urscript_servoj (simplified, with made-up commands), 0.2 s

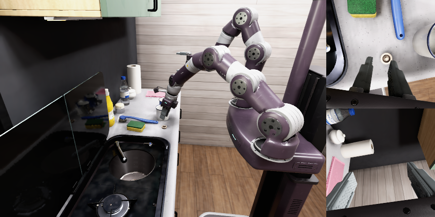R joints 38 -9 27 137 0 -61 91, 398 -451 1248, 79 -61 -8, 6 -6 100, 94. L joints -47 56 -2 78 -14 34 -143, 466 -209 995, 28 -10 -96, -36 -93 -1, 30. Torso joints 781. Camera 379 752 1504, 9 -90 -43, -99 -10 1
right: servoj([0.6582, -0.1486, 0.4791, 2.3884, -0.0027, -1.0691, 1.5825])
right: rq_move(0)
left: servoj([-0.8287, 0.9740, -0.0436, 1.3546, -0.2455, 0.6009, -2.4972])
left: rq_move(174)
set_torso([0.781])

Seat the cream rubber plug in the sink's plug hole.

right: servoj([0.6546, -0.1473, 0.4788, 2.3865, 0.0064, -1.0681, 1.5785])
left: servoj([-0.8356, 1.0557, -0.0388, 1.2836, -0.2417, 0.5738, -2.4998])
